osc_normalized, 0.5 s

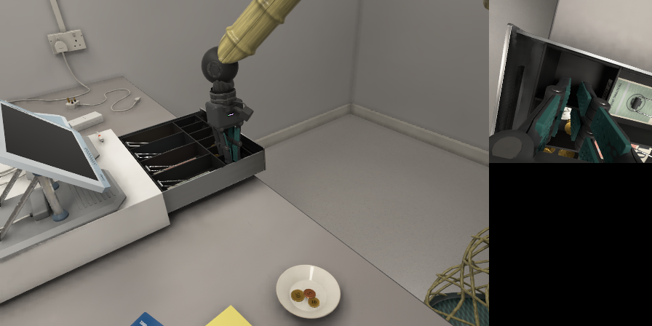R 823 -71 72, -2 9 -100, 70 71 5, 13. Camera 598 673 527, 21 -82 -53, -98 -19 -8

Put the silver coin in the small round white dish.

[-0.002, -0.010, 0.049, -0.015, 0.025, 0.001, 0.76]
